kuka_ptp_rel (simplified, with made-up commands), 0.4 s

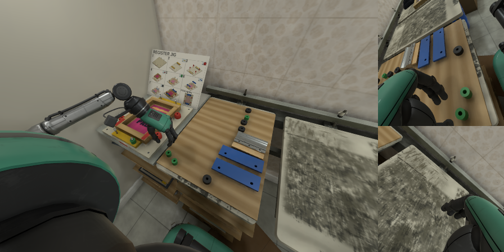R joints 12 42 15 126 43 -94 14, 446 -330 956, 1 -2 -100, 100 -1 1, 96, tips 15 -12 123, 21 106 124, 4 106 125, -13 107 122, -28 104 102. L joints -32 70 39 126 104 -74 -51, 327 322 901, -2 0 -100, -31 95 1, 31, tips 15 -24 124, 24 -70 125, 7 -69 125, -10 -41 66, -22 -39 59. Torso joints 230. Base. Head 30 38. Camera 119 71 1287, 60 38 -71, 49 -87 -5

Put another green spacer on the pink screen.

R: PTP_REL {A1 -0.09, A2 -0.02, A3 0.15, A4 -0.09, A5 0.08, A6 0.08, A7 -0.13}
L: PTP_REL {A1 -0.01, A2 -0.45, A3 -6.87, A4 -0.81, A5 -4.58, A6 5.65, A7 -1.09}
L: GRIP(30.7)
